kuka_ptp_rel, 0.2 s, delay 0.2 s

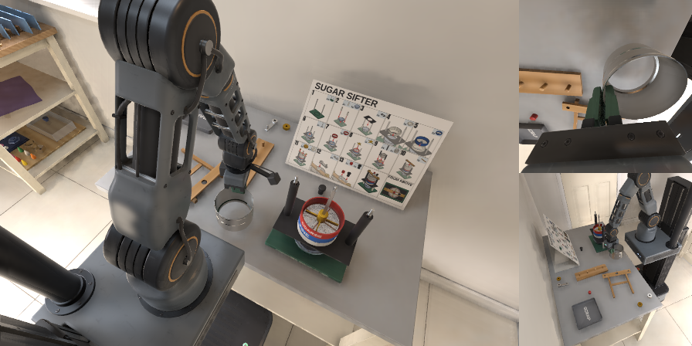R joints -2 18 140 -1 22 77, 349 8 114, 0 0 -100, -97 -26 0, 5. Torso joints 509. Base. Camera -36 -217 741, 57 25 -78, 45 -89 5

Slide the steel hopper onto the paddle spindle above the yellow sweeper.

PTP_REL {A1 3.39, A2 -7.55, A3 -2.19, A4 0.09, A5 9.72, A6 -3.50}
GRIP(0.0)
